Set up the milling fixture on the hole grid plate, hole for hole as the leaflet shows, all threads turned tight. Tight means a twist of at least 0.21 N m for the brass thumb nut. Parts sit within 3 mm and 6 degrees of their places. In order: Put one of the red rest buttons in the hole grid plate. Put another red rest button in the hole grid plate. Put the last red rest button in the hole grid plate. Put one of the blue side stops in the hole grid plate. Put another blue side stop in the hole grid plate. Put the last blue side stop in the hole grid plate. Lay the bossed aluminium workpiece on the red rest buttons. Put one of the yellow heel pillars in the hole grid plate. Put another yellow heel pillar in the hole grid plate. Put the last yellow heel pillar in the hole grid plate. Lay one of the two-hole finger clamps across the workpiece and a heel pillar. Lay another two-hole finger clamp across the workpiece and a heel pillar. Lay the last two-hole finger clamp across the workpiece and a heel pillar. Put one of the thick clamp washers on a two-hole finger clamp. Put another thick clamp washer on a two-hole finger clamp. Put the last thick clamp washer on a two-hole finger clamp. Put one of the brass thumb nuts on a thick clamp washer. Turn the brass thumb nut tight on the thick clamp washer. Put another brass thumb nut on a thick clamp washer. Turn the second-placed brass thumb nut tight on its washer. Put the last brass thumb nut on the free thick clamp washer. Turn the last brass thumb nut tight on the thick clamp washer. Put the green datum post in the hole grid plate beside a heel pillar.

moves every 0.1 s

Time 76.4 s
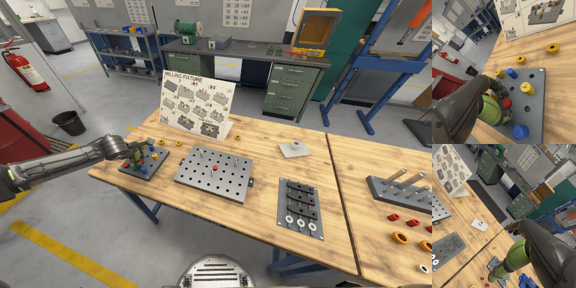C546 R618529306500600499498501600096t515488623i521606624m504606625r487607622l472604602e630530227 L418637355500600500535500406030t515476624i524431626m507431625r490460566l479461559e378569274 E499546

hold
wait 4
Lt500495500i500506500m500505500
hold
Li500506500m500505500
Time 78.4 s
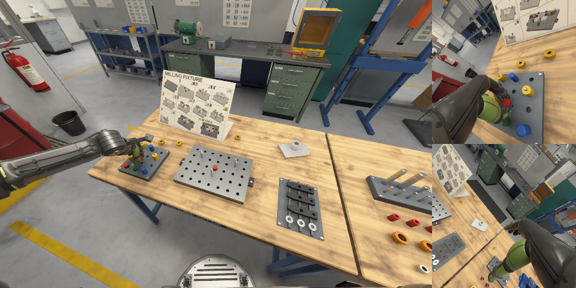C546 R618528306500600499498501600096t515488623i521606624m504606625r487607622l472604602e630530227 L420630355500600500531500405014t515469624i524440626m506440625r491460559l479460554e378567273 E499546

L528476501500513500500r499499497l500499498e503490508
L539479501500516500500e507492514
L546483501500515500500e511497518
L549487501500516499500r500499499l500499498e515497522
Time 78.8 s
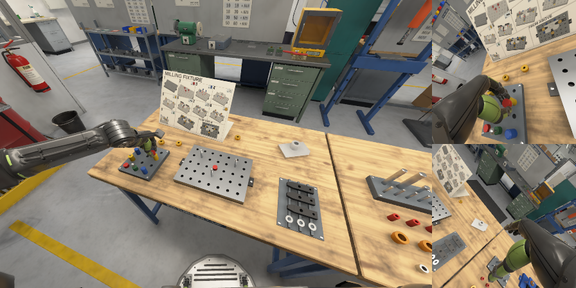C546 R618529306500600500498500600096t515488623i521606624m504606625r487607622l472604602e630530227 L438622356500600500509500400014t515469624i524440626m506440625r490459557l478459552e381564279 E499546

L550490501500517499500
L551490501500519500500
L552489502500521500500t501483494r500499499
L551490501500521500500
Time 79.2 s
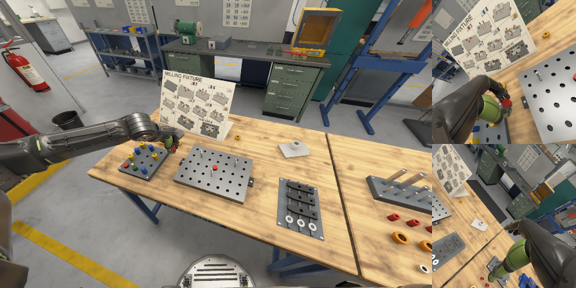C546 R617528306500600499498500600096t515488623i521606624m504606625r487607622l472604602e630530226 L461618356499600500478500402014t515469624i524440626m506440625r490458556l478458551e389563289 E499546

L551491501500520499500e525496524
L550493501500520499500e526495523
L549496501500519499500e528498522
L546503501500519499500
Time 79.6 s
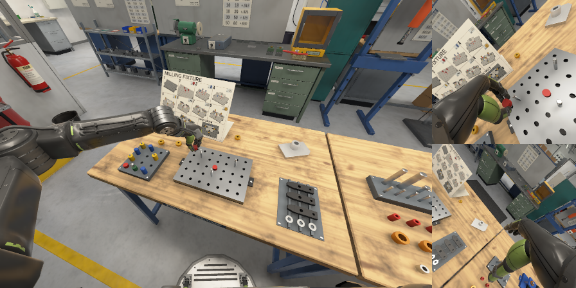C546 R617528305500600499498501600096t515488623i521606624m504606625r487607622l472604602e630530226 L483616357500600499450499413014t514469624i524440626m506440625r490458556l478458550e400562300 E499546

L540510501501519499500
L530518500501517500500
L517524499500514500500
L507524499500509499500
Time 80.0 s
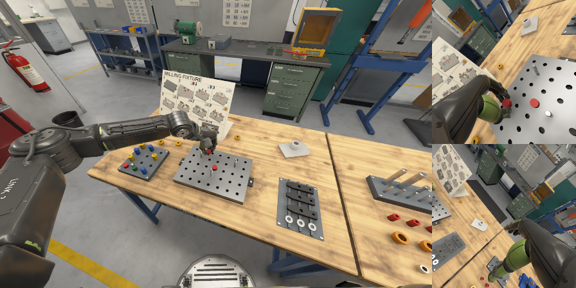C546 R617528305499600499498501600096t515488623i521606624m504606625r487607622l472604602e629530226 L495625357499600500431499428014t514469624i524440626m506440625r490458556l478458550e410566305 E499546

L501519499
L499512499
L499508499
L499505499
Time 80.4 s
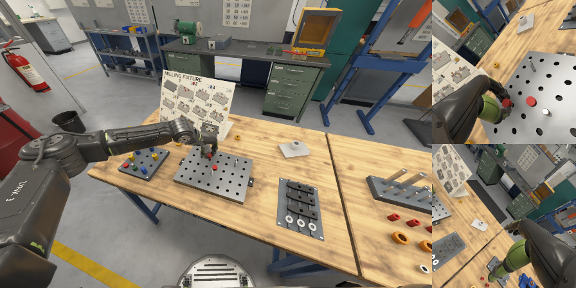C546 R617528305500600500498500600096t515488623i521606624m504606625r487607622l472604602e630530226 L495631357500600500430500429014t514469624i524440626m506440625r490458556l478458550e411570305 E499546

hold
hold
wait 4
L500499499
L500500500t503483495r500499500
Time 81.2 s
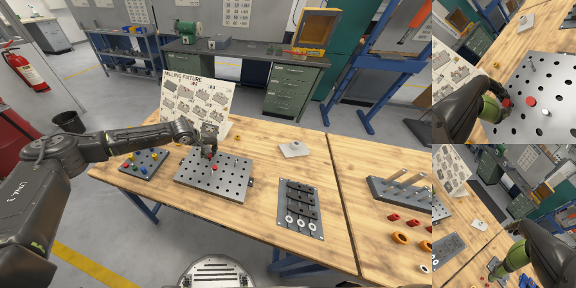C546 R617528305499600499498501600096t515488623i521606624m504606625r487607622l472604602e630530226 L495631357500600500430500428014t514469624i524440626m506440625r490458556l478458550e411571305 E499546

L500501500
L499502499
L499502499
L499502499
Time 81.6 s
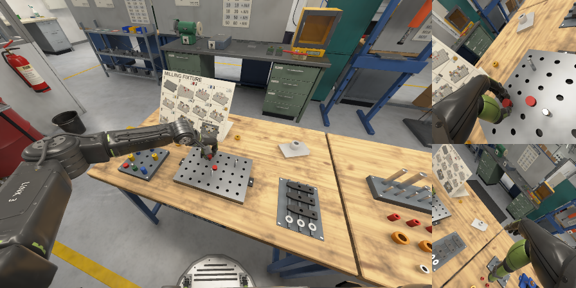C546 R617528305499600499498501600096t515488623i521606624m504606625r487607622l472604602e630530226 L495632358500600500430500428014t515469624i524440626m506440625r490457556l478458550e411571305 E499546

L499501499
L499501499
L499502499e501498501
L499502499
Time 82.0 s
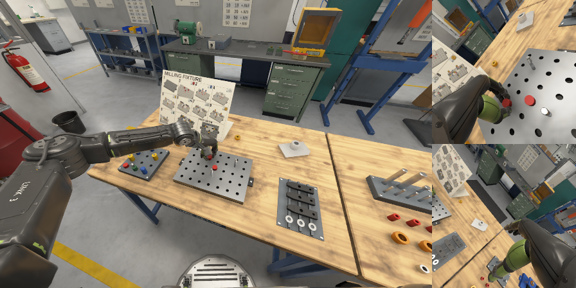C546 R617528305500600499498501600096t515488623i521606624m504606625r487607622l472604602e630530226 L495634357500600500430500428014t515469624i524440626m506440625r490457556l478458550e411571305 E499546

L499501499
L499503499
L499504499
L499504499
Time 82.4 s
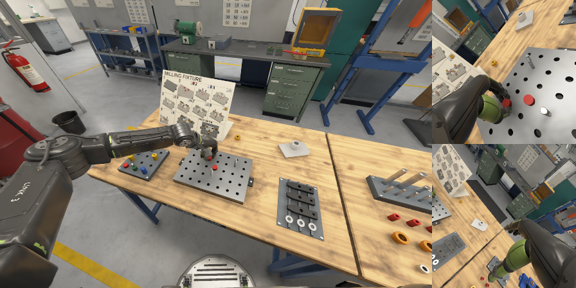C546 R617528305500600499498501600096t515488623i521606624m504606625r487607622l472604602e630530226 L495635357500600500430500428014t515469624i524440626m506440625r490457556l478458550e411572305 E499546

L499503499
hold
L499501499
hold
hold
L499499499
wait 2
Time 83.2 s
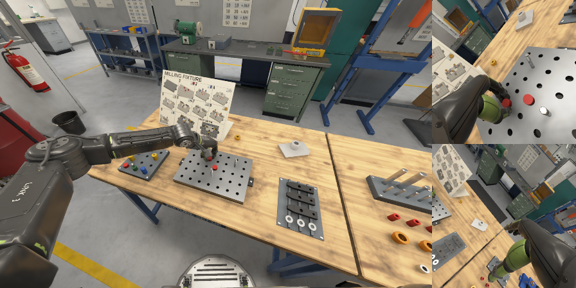C546 R617528306499600499498501600096t515488623i521606624m504606625r487607622l472604602e630530226 L495636357500600500430500428014t515469624i524440626m506440625r490457556l478458550e412572305 E499546

hold
L499499499
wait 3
Lt501488497i499508498m500504499
Lt500496499i500502499m500501499
Lt500501500i500499500m500499500
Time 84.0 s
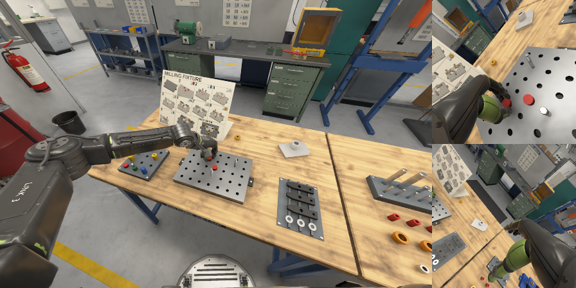C546 R617528305500600499498501600096t515488623i521606624m504606625r487607622l472604602e630530226 L495636357500600500430500428015t515470624i524440626m506439625r490457556l478458550e411572305 E499546

Lt500503500i499496500m500497500
Lt500505500i500494500m500495500
Lt500507500i500491499m500492500r500500503l500501501
Lt501504500i500494499m500494500r500501504l501502505
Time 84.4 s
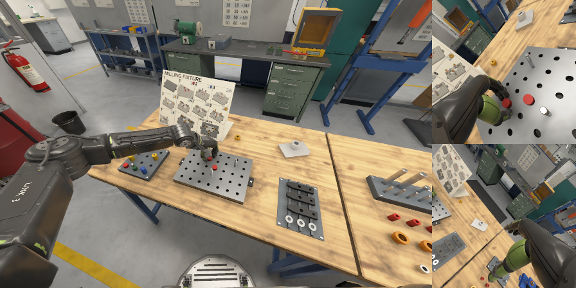C546 R617528305499600499498501600096t515488623i521606624m504606625r487607622l472604602e630530226 L495636357500600500430500428028t514476624i524432625m506433625r490457557l478459551e411572305 E499546

Lt501501500i500497500r500504505l501503505
L499497499r500502506l501502506
L500489499t500499500i500501500r500500504
L498480499500498500500r500499503l500500503
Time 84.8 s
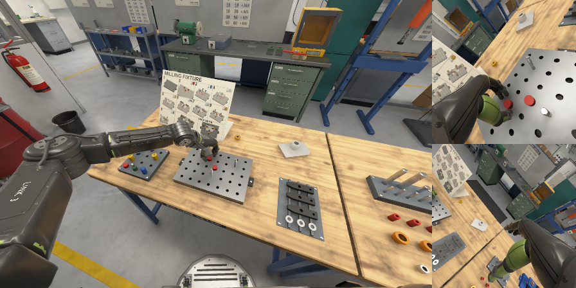C546 R617528305499600499498501600096t515488623i521606624m504606625r487607622l472604602e630530226 L496633357500600500430500428029t515475624i524431625m506431625r490459564l479461558e411572305 E499546

L492472499500493500500r500500502
L485467498500487500500l500500501
L472471496500482500500r500501501l500500501
L460477495500480500500
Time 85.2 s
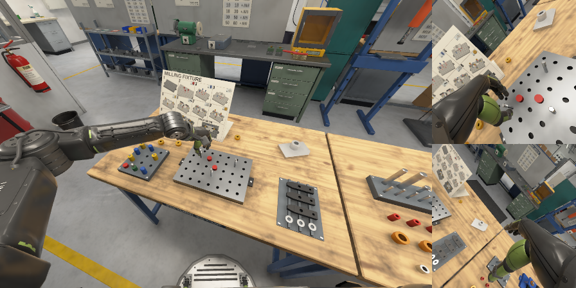C546 R617528305499600499498501600096t515488623i521606624m504606625r487607622l472604602e629530226 L486621357500600500448500415029t515475624i524431625m506431625r490460565l479461559e405566302 E499546

L453485495500479500500r500500501e473490483
L450492495500479501500e472493480
L448497494500480501500e472497477
L447500494500479500500e474498476
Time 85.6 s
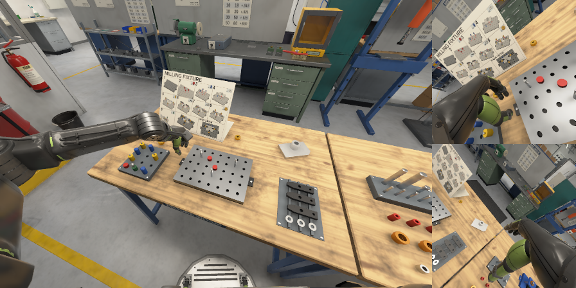C546 R617528306499600500498500600096t515488623i521606624m504606625r487607622l472604602e630530226 L464618355500600500477500403029t515475624i524431625m506431625r490459566l479461559e393563293 E499546

L447502494500477500500e476498476
L447502494500476501500
L446501494500476501500
L446501494500476500500
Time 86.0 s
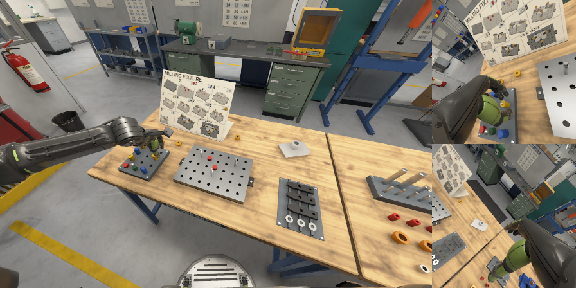C546 R618528306499600499498500600096t515488623i521606624m504606625r487607622l472604602e630529226 L441619353500600501514501401029t515475624i524431625m506431625r490459566l479461559e383563283 E499546

L446502494500478500500
L447502495500480500500
L448505494499481500500e488498479
L451508494499482501500e490498482
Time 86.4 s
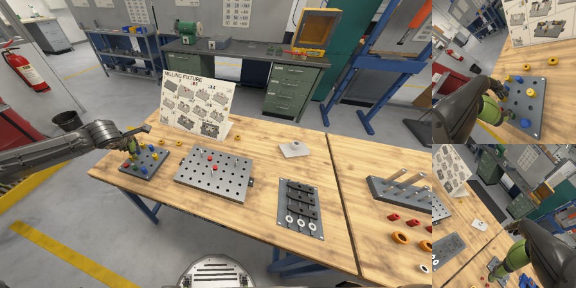C546 R618528306500600500498500600096t515488623i521606624m504606625r487607622l472604602e630530227 L418621351500600500544500410029t515475624i524431625m506431625r490459566l479461559e377563272 E499546

L455513495500483501500e493500486
L461519496500483501500
L474522497501486500500
L487524497500490500500
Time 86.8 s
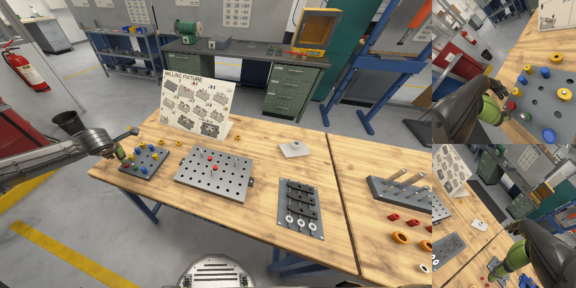C546 R618528306500600500498500600096t515488623i521606624m504606625r487607622l472604602e630530227 L403630350500600500563500422029t515475624i524431625m506431625r490459566l479461559e375565268 E499546

L495520499500495501500
L499515500
L500510499
L500506498
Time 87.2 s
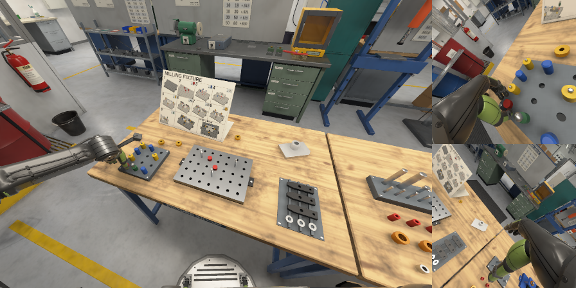C546 R618528306500600499498501600096t515488623i521606624m504606625r487607622l472604602e630530227 L403636350500600500565500424029t515475624i524431625m506431625r490459566l479461559e376567269 E499546

hold
hold
L500499500
hold
hold
